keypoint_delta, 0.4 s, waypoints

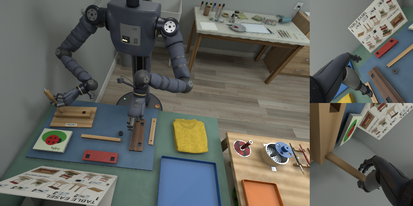R -539 736 556, -100 4 0, 0 4 -100, 29, tips 7 26 123, 23 70 126, 4 70 125, -10 42 57, -22 41 52. L -63 679 410, 0 100 0, 22 0 97, 96, tips 15 12 123, 23 -106 124, 6 -106 125, -10 -40 66, -21 -39 59. Base. Camera 922, 5 80 60, 100 -6 0

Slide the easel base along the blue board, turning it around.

R570454510502569546524566412t507464501i501532500m502535501r500499507l501498508 L500501500t500500500i499500500m500500500r500500500l500500500
